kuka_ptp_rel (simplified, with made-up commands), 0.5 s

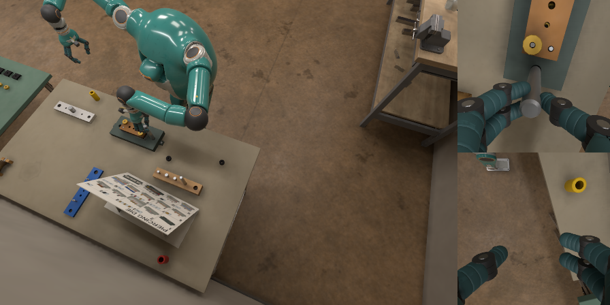R joints 68 116 -43 131 116 -87 39, 294 -372 1068, 1 0 -100, 100 0 1, 53, tips 0 -36 145, 12 34 146, -12 34 146. L joints 91 65 -65 123 -84 93 -77, 383 161 999, 4 2 -100, -91 -42 -5, 8, tips 0 13 145, 12 -11 146, -12 -13 147. Torso joints 472. Base. Camera 579 846 1983, -31 -26 -92, -61 79 -2

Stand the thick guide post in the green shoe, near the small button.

R: GRIP(53.2)
L: PTP_REL {A1 -1.13, A2 -0.59, A3 -0.92, A4 0.26, A5 -1.77, A6 -0.64, A7 0.36}
L: GRIP(0.0)
